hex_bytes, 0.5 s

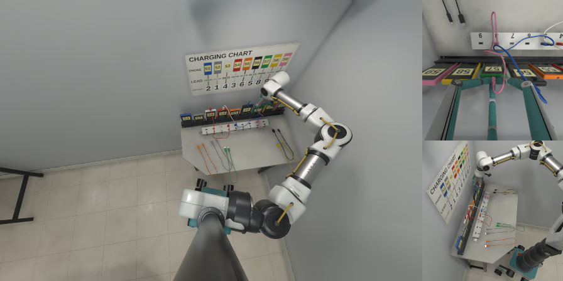R 335 923 626, -3 98 19, -93 -9 35, 2, tips 0 -7 198, 5 8 199, -4 2 198. Base. Camera 1078, 0 93 36, 100 0 0

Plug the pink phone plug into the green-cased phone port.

81D7FA7FE78674B807F8F800800800800800800800800800800800800
